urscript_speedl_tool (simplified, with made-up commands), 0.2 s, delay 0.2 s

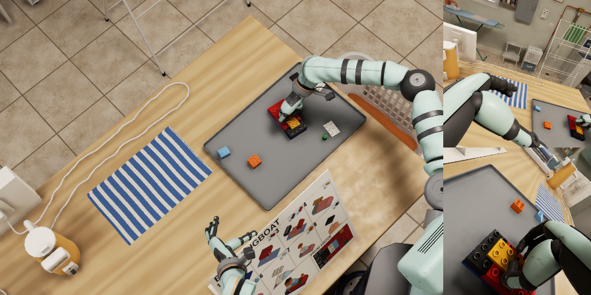R 89 1655 801, 2 100 -3, -83 0 -56, 7, tips 15 25 89, 15 53 90, 5 36 61. L -72 1339 367, 43 53 74, 90 -19 -39, 81, tips 13 10 103, 18 -89 104, 3 -90 105. Base. Camera 1701, -7 92 39, 100 8 0

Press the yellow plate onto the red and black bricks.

right: speedl(in_tool([0.002, -0.001, 0.003, -0.02, -0.02, -0.01]), a=5)
right: rq_move(245)
right: set_thumb([0.000, 0.017, 0.000])
right: set_index([-0.001, -0.011, -0.001])
right: set_middle([0.000, 0.000, 0.000])
left: speedl(in_tool([0.000, 0.000, 0.000, 0.00, 0.00, 0.00]), a=5)
left: rq_move(0)
left: set_thumb([0.000, 0.000, 0.000])
left: set_index([0.000, 0.000, 0.000])
left: set_middle([0.000, 0.000, 0.000])
set_base([0.000, 0.000, 0.00])
